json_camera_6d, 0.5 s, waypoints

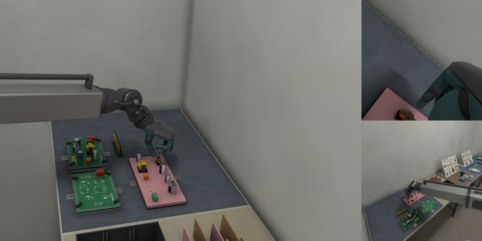R -69 104 1342, -8 89 45, 95 -8 31, 5, tips 15 31 122, 15 64 123, 7 36 86, -9 31 78, -18 32 70. Base. Camera 758, 8 -89 -45
{"arm": {"position": [-0.069, 0.104, 1.342], "rotation": [-0.310, -0.452, 0.836, 0.947, -0.075, 0.311], "gripper": 0.005, "thumb": [0.015, 0.031, 0.122], "index": [0.015, 0.064, 0.123], "middle": [0.007, 0.036, 0.086], "ring": [-0.009, 0.031, 0.078], "little": [-0.018, 0.032, 0.070]}, "base": [0.000, 0.000, 0.000]}

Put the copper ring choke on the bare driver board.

{"arm": {"position": [-0.073, 0.123, 1.358], "rotation": [-0.312, -0.452, 0.836, 0.947, -0.076, 0.312], "gripper": 0.000, "thumb": [0.015, 0.033, 0.122], "index": [0.016, 0.061, 0.122], "middle": [0.006, 0.036, 0.086], "ring": [-0.009, 0.032, 0.078], "little": [-0.018, 0.032, 0.070]}, "base": [0.000, 0.000, 0.000]}
